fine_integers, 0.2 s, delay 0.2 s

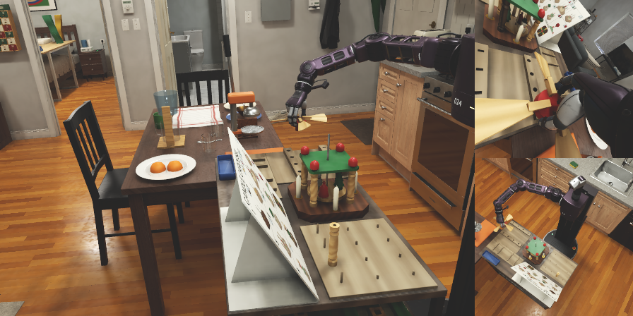R 460 -463 140, 0 0 -100, 71 70 0, 52, tips 13 7 105, 20 72 105, 5 71 105, -9 35 47, -18 35 43. Base. Camera 800 914 617, -6 -91 -40, -99 9 -5
45983,-46317,14015,-12118,-28938,-30,5161,1335,717,10451,2040,7162,10534,522,7113,10516,-880,3532,4697,-1843,3521,4277,0,0,0

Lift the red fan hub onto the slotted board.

46002,-46467,5965,-12144,-28981,55,3661,1474,3025,10077,1916,6029,10454,524,5972,10310,-850,3504,4718,-1810,3522,4268,18,-14,1
